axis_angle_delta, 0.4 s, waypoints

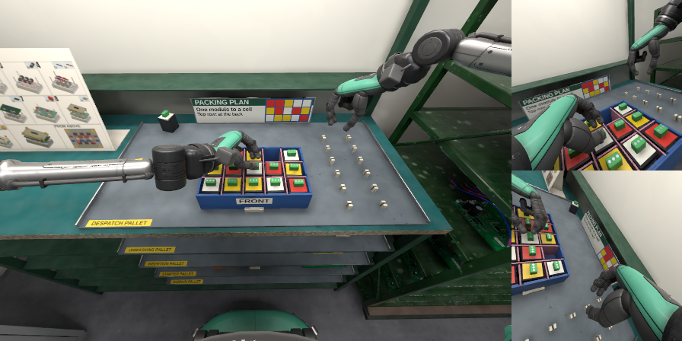R 557 -230 161, -1 0 -100, 76 65 0, 25, tips 15 26 125, 24 67 126, 6 66 126, -10 40 66, -21 40 59. L 474 0 107, 18 -57 -80, -93 17 -33, 11, tips 14 -34 124, 24 -60 125, 5 -61 125, -10 -43 56, -22 -42 51. Base. Head -1 43. Camera 125 -1 461, 66 -1 -75, -1 -100 0

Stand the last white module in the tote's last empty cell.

right position: 0.0 0.0 0.0; thumb: 0.0 0.0 0.0; index: 0.0 0.0 0.0; middle: 0.0 0.0 0.0; ring: 0.0 0.0 0.0; little: 0.0 0.0 0.0
left position: 1.9 2.8 4.1; rotation: 0.07 0.25 0.96 7.4; gripper: 4.0; thumb: 0.0 1.7 0.0; index: 0.0 -1.7 0.1; middle: 0.1 -1.6 0.0; ring: 0.0 0.2 0.7; little: 0.0 0.2 0.5
base: 0.0 0.0 0.0
